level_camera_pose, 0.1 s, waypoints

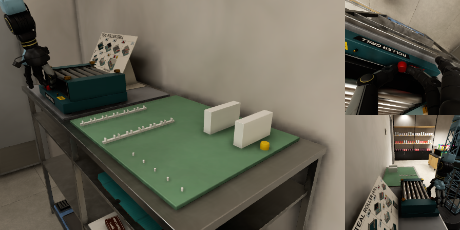R -561 295 1173, 14 96 24, -86 0 52, 18, tips 0 -23 175, 30 92 177, 0 18 177, -30 92 177. Base. Camera 384, 0 36 93, 100 0 0
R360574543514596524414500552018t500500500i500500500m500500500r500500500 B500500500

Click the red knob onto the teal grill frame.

R360573543515596523414501551003t500506498i500501500m500491497r500501500 B500500499
